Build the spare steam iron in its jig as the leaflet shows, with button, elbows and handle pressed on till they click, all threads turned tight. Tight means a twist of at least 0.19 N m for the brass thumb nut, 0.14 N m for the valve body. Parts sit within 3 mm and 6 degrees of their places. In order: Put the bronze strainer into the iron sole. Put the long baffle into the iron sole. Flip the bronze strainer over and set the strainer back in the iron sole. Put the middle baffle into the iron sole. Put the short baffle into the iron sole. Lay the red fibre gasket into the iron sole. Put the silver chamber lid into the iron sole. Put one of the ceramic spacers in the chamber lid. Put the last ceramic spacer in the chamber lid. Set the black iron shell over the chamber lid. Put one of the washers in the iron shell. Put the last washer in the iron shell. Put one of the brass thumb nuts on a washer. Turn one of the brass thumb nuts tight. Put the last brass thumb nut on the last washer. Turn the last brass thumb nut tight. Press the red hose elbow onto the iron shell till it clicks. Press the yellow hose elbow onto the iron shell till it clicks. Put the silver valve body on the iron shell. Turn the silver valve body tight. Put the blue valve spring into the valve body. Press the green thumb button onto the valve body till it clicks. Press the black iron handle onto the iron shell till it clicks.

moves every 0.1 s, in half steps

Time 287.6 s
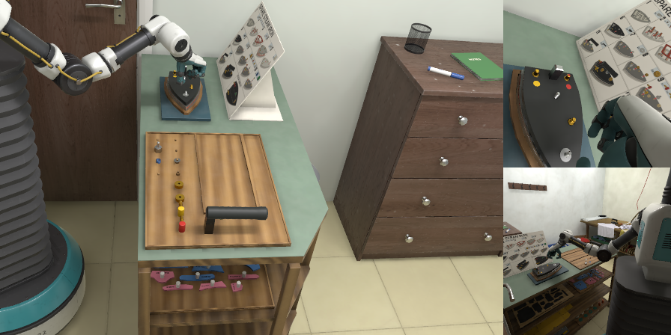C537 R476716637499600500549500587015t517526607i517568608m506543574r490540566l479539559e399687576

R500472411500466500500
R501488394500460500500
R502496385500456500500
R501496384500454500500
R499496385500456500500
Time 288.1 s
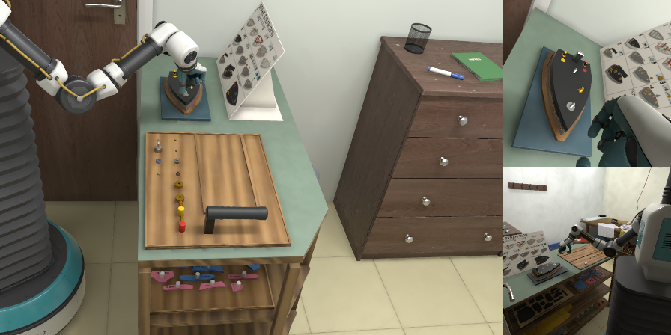C537 R477712611500600500518500598015t517526607i517568608m506543574r490540566l479539559e408687551

R499498385498456501500
R501498384500456503500
R502496385501456502500
R502496385501456502500
R500496387500456500500
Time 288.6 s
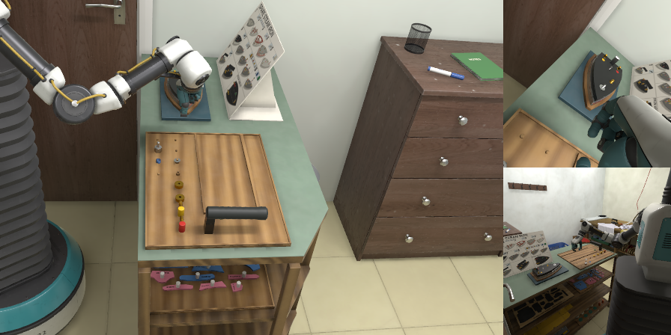C537 R477712582500600500480500598015t517526607i517568608m506543574r490540566l479539559e415678526

R500500389500456500500
R501502399500460500500
R499508428500472500500
R497510460498484501500
R497508484
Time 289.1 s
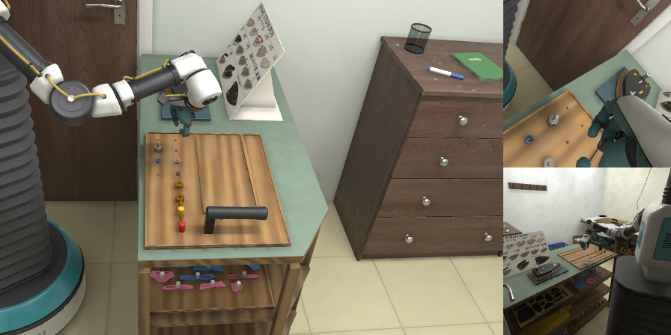C537 R478714561500600500453500588015t517526607i517568608m506543574r490540566l479539559e417670517

hold
R497496500
hold
hold
R497520500502500499500t500499500
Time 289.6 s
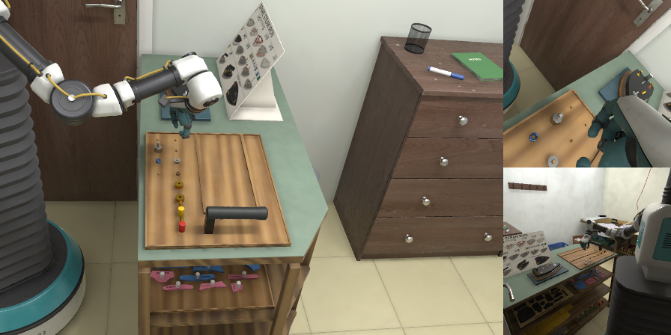C537 R478715560499600499452500588015t517526607i517568608m506543574r490540566l479539559e417670517

R496546501
R493578501
R496592501
R496586501
R498566501
